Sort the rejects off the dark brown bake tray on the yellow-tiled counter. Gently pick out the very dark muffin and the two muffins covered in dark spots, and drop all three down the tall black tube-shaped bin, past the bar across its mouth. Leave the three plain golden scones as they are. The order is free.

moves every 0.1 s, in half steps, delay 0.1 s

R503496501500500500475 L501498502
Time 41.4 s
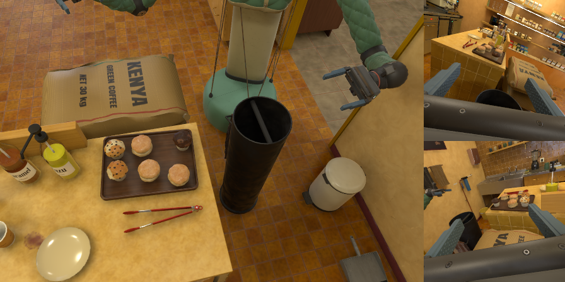C558 R396653482560507420420502440110e411732608 L600671405405507469468486594110e701731520

R511498491503502501500
R526498473505504501500
R545498454509506504500
R557498440515508505500
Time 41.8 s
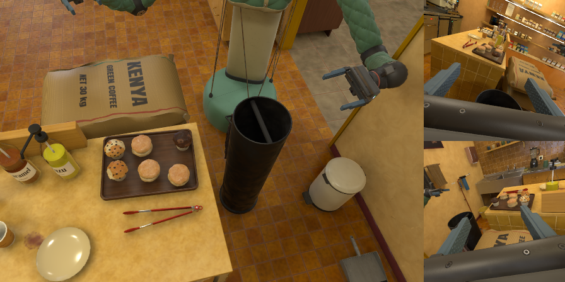C558 R399653478558509419419503442085e410731607 L600671405405507469468486594110e701731519

R567500429520512506500
R569500424524516509500e447446471
R572502422528518511500e441434461
R573502419531518512500e435422446
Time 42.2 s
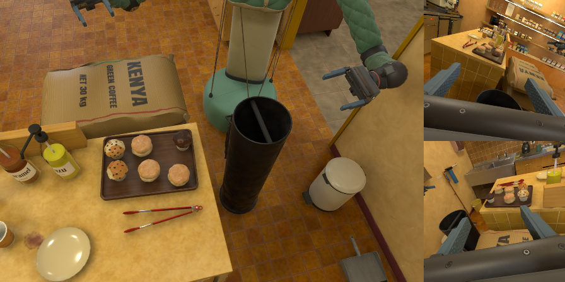C558 R413654462550525417413507450085e402723604 L600671405405507469468486594110e701731519

R567502425530518510500e442422435
R564502431530518510500e453430421
R560502433530518510500e469444402
R559504434530518510500e495470379
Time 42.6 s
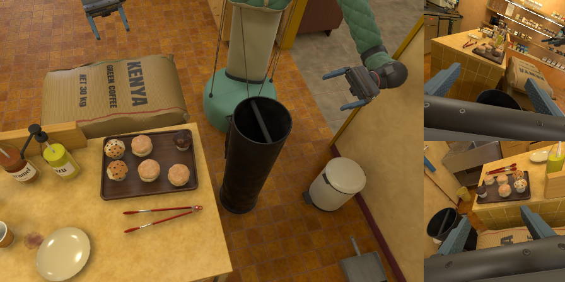C558 R426656446536547419407509464085e390707592 L600671405405507469468486594110e701731519

R560508433530520510500e510478366
R565510433531520509500e517476361
R566514432532520511500e524472357
R565518430532518511500e536474357
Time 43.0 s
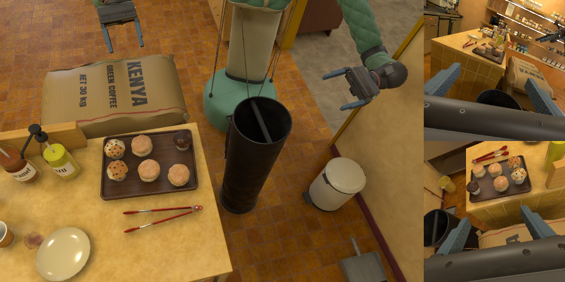C558 R439658431522566428403509479085e390701567 L600671405405507469468486594110e701731520

R567524429531518512500e548478362
R567528429530518510500e556482368
R570534430528518509500
R569540428526516508500
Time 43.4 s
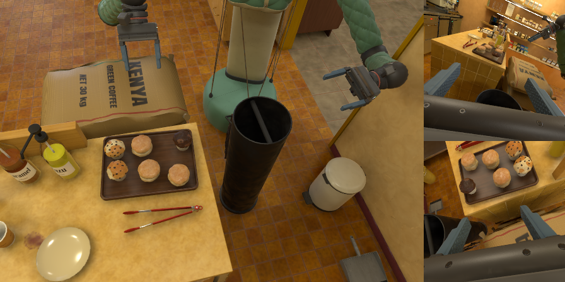C558 R453664416507582443400505494085e399695539 L600671405405507469468486594110e701731520

R567544429520512506500e556478403
R565548430515508505500
R560550436509506504500
R557552440
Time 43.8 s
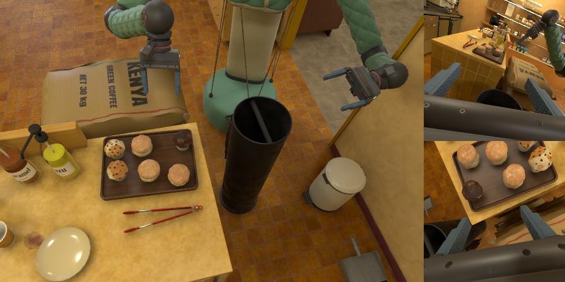C558 R467675400499589455400500502085e410692519 L600671405405507469468486594110e701731520

R551552446
R544548453
R536540462
R529532471
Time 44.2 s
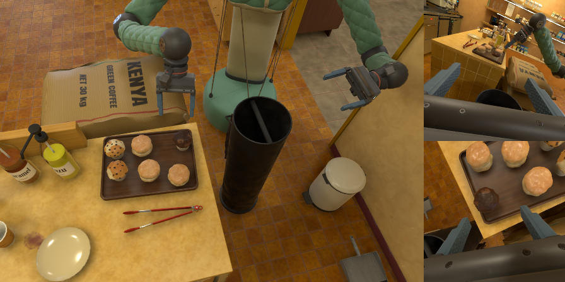C558 R478686389498590456400500503085e420694510 L600671405405507469468486594110e701731520

R520524479
R508512490
R502502499
R498496504
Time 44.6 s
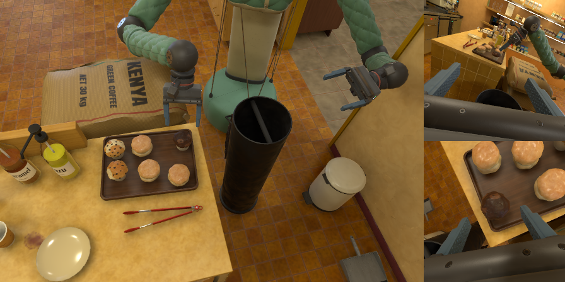C558 R482691385498590455400500503085e424696507 L600671405405507469468486594110e701731520

hold
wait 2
R498494504 L499496503
R496494505
hold
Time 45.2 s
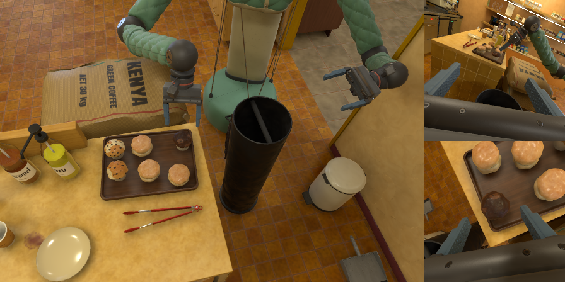C558 R482690385498589455400500503085e424696507 L600671405405507469468486594110e701731520

hold
hold
hold
Re486476497
R499496503e468452498
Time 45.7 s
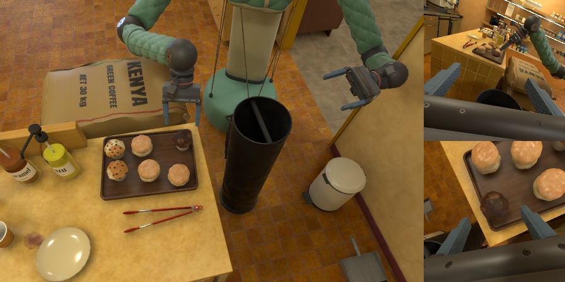C558 R481690385499589455400500503085e424696508 L600671405405507469468486594110e701731520

Re460438499
Re463438497
Re467438496
Re472438496
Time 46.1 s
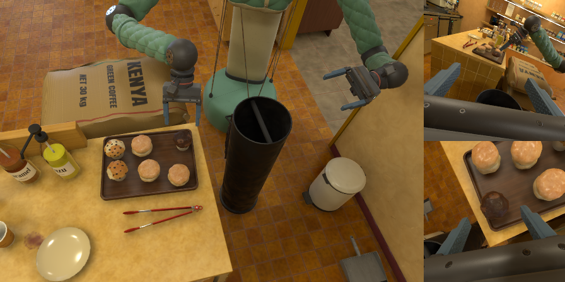C558 R481690385498589455400499503085e415684508 L600671405405507469468486594110e701731520

R499496503e475438497
Re484456496
hold
hold
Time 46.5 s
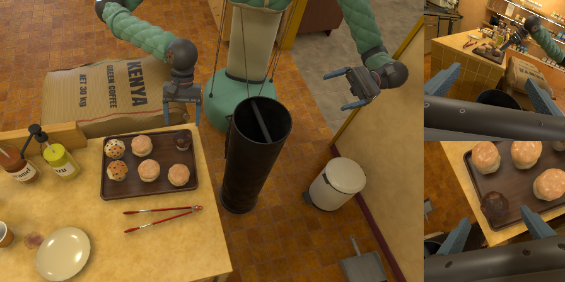C558 R481690385498589455400500503085e409671508 L600671405405507469468486594110e701731520

hold
R499498503
hold
R499504498
R498520492
R498538485
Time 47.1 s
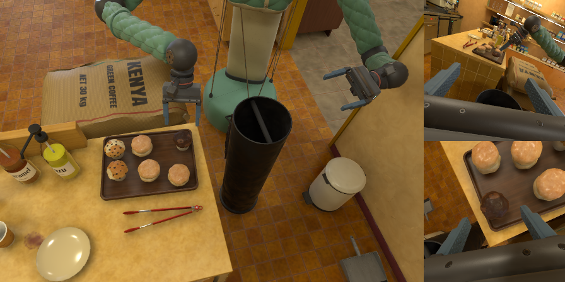C558 R481690385498589455400500503085e409671508 L600671405405507469468486594110e701731520

R497548479
R497548476
R497542479
R500536484498500501489
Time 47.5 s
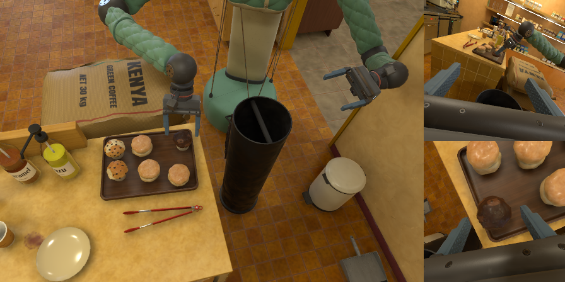C558 R481700380498590456400500503085e411675507 L601671405405507469468486594110e701731520

R499530487
R499520491
hold
hold
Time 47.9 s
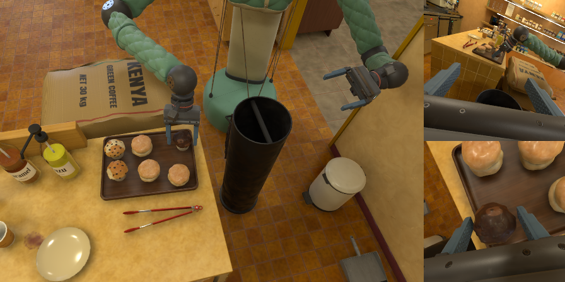C558 R481707377498589455400499503074e414678506 L601671405405507469468486594110e701731520

R498496504499500498490
hold
R498496504500500500497
R499496503
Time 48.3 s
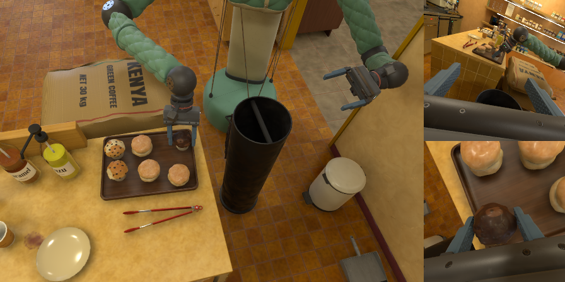C558 R481707377499589455400500503064e413678507 L601671405405507469468486594110e701731520

hold
hold
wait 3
R498498501500500500497
R498498501500500500496
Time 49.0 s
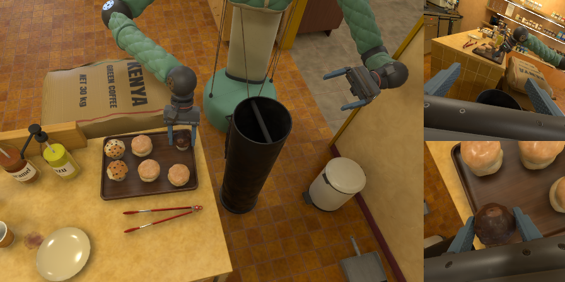C558 R481707377498589455400500503062e413678507 L600671405405507469468486594110e701731520

R499496503500500500509
hold
R499496503499500498497
R499496503499500498509
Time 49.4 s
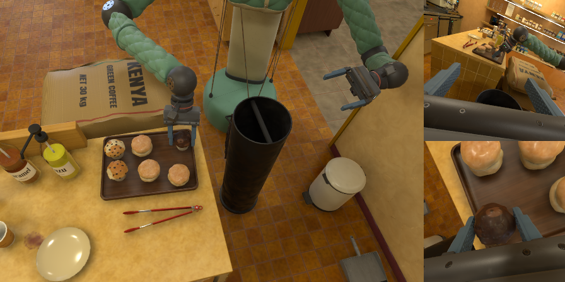C558 R481707377498589455400499503061e414678506 L601671405405507469468486594110e701731520

R498498504500500500500
hold
R498496501500500500497
R498496501500500500509
hold
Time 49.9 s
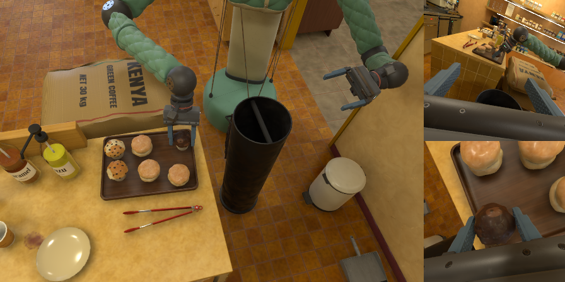C558 R481707377498589455400500503060e413678507 L601671405405507469468486594110e701731520

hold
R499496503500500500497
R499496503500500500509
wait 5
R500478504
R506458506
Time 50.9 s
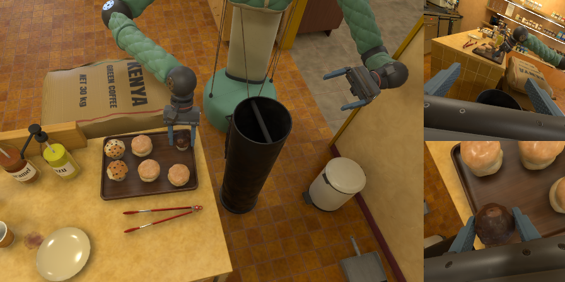C558 R481707377498589455400500503059e414678506 L600671405405507469468486594110e701731520

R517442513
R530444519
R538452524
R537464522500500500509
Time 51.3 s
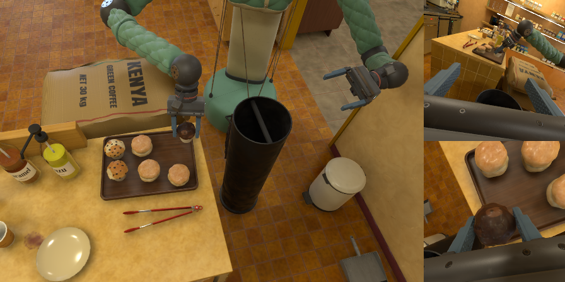C558 R486697379498589455400500503061e414674505 L601671405405507469468486594110e701731520

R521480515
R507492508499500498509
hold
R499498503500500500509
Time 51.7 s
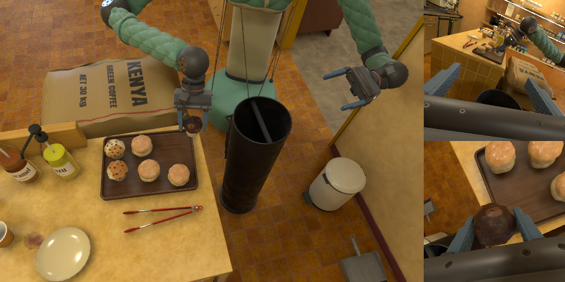C558 R489694382498589455400500503063e414673504 L600671405405507469468486594110e701731520

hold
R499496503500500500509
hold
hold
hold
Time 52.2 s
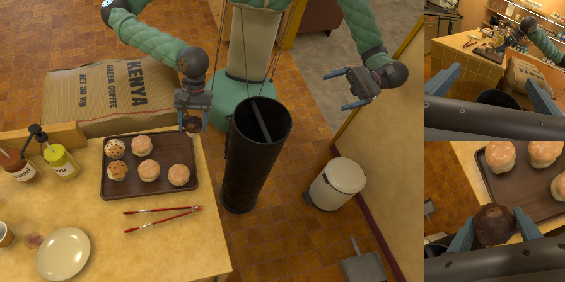C558 R490693382498589455400500503063e414673504 L601671405405507469468486594110e701731520

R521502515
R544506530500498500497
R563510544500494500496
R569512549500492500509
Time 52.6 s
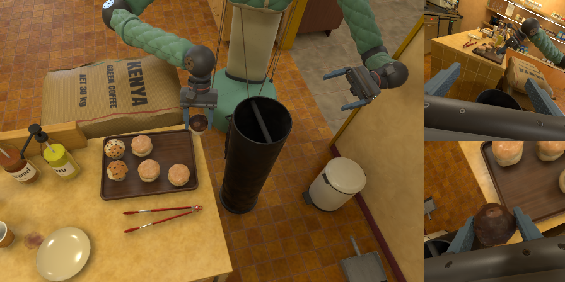C558 R495695385499589455400500502062e415674503 L600671405405507469468486594110e701731520

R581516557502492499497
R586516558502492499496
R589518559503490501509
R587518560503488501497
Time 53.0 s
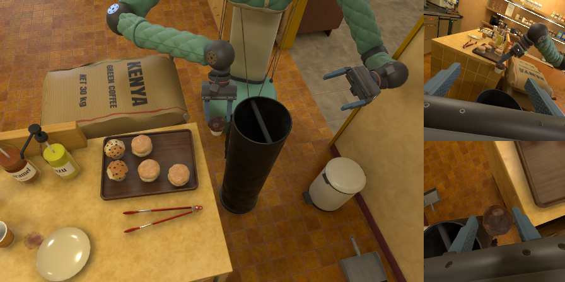C558 R513699397502590456400500496057e419678502 L601671405405507469468486594110e701731520

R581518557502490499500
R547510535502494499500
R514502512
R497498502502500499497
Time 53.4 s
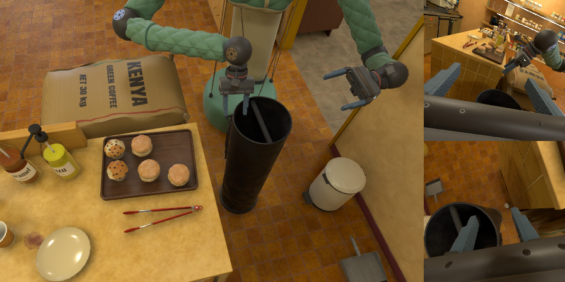C558 R526702405504590457400500490056e424682500 L601671405405507469468486594110e701731520

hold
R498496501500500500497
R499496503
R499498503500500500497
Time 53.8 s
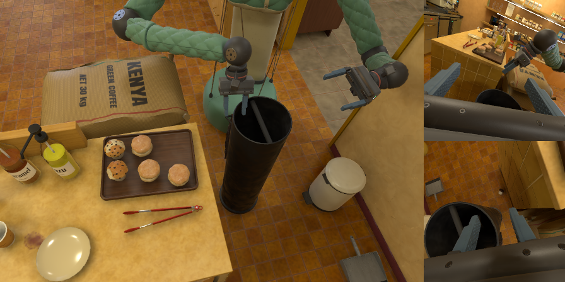C558 R526702405504590458400500490050e424682500 L600671405405507469468486594110e701731520

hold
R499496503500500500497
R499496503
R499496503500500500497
